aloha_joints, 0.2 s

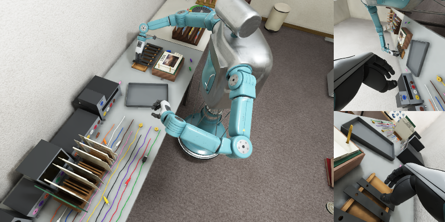R joints 66 48 -71 55 113 -59 -73, 555 -349 69, -1 0 -100, 44 90 0, 28, tips 15 25 124, 24 68 126, 6 69 125. L joints 29 70 -11 107 123 -64 -99, 467 294 302, 61 -32 -73, 25 95 -21, 15, tips 15 -32 124, 24 -62 125, 6 -62 125. Torso joints 328. Base. Camera 480 830 1110, -8 -55 -83, -100 6 5
[0.502, 1.230, -0.196, 1.867, 2.142, -1.111, -1.733, 0.15, 0.015, -0.032, 0.124, 0.024, -0.062, 0.125, 0.006, -0.062, 0.125, 1.152, 0.842, -1.247, 0.961, 1.971, -1.038, -1.271, 0.29, 0.015, 0.025, 0.124, 0.024, 0.068, 0.126, 0.006, 0.069, 0.125, 0.328, 0.000, 0.000, 0.000]

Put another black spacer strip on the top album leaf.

[0.502, 1.230, -0.195, 1.867, 2.142, -1.111, -1.733, 0.15, 0.015, -0.032, 0.124, 0.024, -0.062, 0.125, 0.006, -0.061, 0.125, 1.112, 0.799, -1.229, 0.883, 1.979, -1.024, -1.337, 0.29, 0.015, 0.025, 0.124, 0.024, 0.068, 0.126, 0.006, 0.069, 0.125, 0.328, 0.000, 0.000, 0.000]
